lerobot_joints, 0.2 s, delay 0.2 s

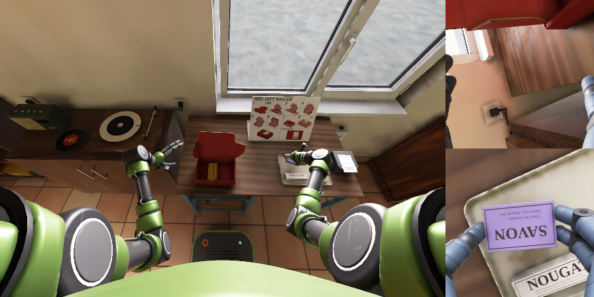R joints 33 11 75 45 -78 61, 570 -427 69, 38 -14 -91, -33 -94 0, 65, tips 0 -41 145, 12 41 146, -12 41 146. L joints 21 -2 107 16 -97 -61, 536 247 194, 62 -58 -53, -39 36 -85, 126, tips 0 75 145, 12 -74 147, -12 -74 147. Torso joints 714. Base. Head 0 58. Camera 103 -1 946, 53 0 -85, 0 -100 0
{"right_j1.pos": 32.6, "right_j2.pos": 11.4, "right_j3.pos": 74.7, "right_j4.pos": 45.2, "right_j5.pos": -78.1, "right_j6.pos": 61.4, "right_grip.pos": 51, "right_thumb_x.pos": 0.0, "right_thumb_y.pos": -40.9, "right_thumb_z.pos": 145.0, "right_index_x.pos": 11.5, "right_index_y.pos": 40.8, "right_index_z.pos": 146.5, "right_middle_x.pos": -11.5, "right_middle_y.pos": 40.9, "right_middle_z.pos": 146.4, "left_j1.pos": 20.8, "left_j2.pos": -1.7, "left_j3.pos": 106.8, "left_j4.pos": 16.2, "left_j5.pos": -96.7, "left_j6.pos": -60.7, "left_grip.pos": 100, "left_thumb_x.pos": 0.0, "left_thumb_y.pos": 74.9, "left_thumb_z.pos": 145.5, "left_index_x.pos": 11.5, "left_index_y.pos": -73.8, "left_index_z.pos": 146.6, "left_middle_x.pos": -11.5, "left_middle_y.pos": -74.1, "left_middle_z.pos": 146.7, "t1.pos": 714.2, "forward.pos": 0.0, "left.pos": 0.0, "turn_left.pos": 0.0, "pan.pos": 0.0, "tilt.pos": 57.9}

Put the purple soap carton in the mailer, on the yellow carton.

{"right_j1.pos": 19.3, "right_j2.pos": -1.1, "right_j3.pos": 93.8, "right_j4.pos": 42.4, "right_j5.pos": -75.2, "right_j6.pos": 75.4, "right_grip.pos": 40, "right_thumb_x.pos": 0.0, "right_thumb_y.pos": -25.1, "right_thumb_z.pos": 142.6, "right_index_x.pos": 11.5, "right_index_y.pos": 26.0, "right_index_z.pos": 144.6, "right_middle_x.pos": -11.5, "right_middle_y.pos": 27.2, "right_middle_z.pos": 144.6, "left_j1.pos": 20.8, "left_j2.pos": -1.7, "left_j3.pos": 106.8, "left_j4.pos": 16.2, "left_j5.pos": -96.7, "left_j6.pos": -60.7, "left_grip.pos": 100, "left_thumb_x.pos": 0.0, "left_thumb_y.pos": 74.9, "left_thumb_z.pos": 145.4, "left_index_x.pos": 11.5, "left_index_y.pos": -74.0, "left_index_z.pos": 146.9, "left_middle_x.pos": -11.5, "left_middle_y.pos": -74.0, "left_middle_z.pos": 146.9, "t1.pos": 714.2, "forward.pos": 0.0, "left.pos": 0.1, "turn_left.pos": 0.0, "pan.pos": 0.0, "tilt.pos": 57.9}
